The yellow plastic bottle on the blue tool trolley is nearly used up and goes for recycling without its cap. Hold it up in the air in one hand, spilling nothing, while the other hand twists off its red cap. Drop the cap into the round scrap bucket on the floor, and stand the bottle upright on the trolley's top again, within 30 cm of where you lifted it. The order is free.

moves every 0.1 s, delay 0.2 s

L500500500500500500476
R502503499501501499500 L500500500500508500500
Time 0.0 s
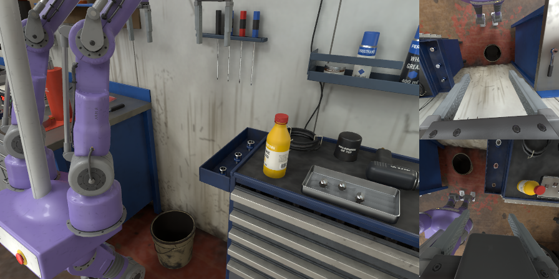C528 R501529445500600500585500447080e429522414 L435535506500600500415500553080e364525467

R504508498502503496500 L500500500500520500500
R507516497503506493500 L500500500500533500500
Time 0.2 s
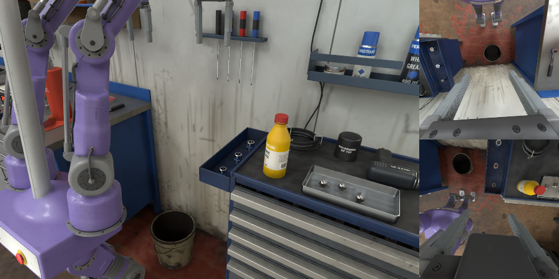C528 R501529445501600500584500446080e428522414 L435535506500600500418500557078e364525467

R510523495505509490500 L499500500500543500500
R513527494507511488500 L500500500500549500500
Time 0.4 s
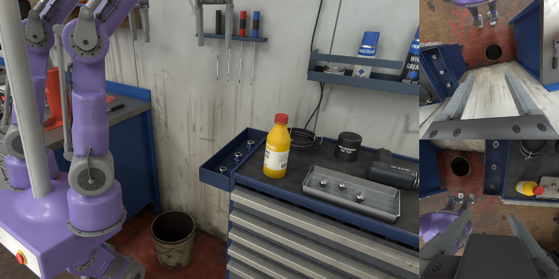C528 R503532444505600502582497443080e422521411 L436535506500600500433500574056e364525467

R515529493507512487500 L500500500500550500500
R515530494507512486500 L500500500500551500500
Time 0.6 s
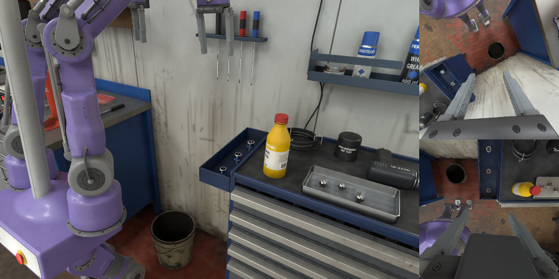C528 R505536443512599505578494438080e418521410 L435535506500600500454500589056e364525467

R515529494507512486500 L500500500500551500500
R515529493507511486500 L500500500500551500500
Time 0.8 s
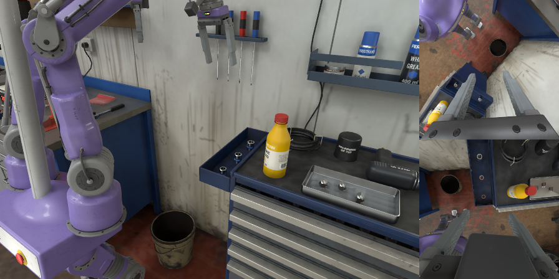C528 R509544441525596510570489429080e405522406 L435535506500600500499500600056e365526467

R515529492507511487500 L500500500500551500500
R515529492507512487500 L500500500500551500500
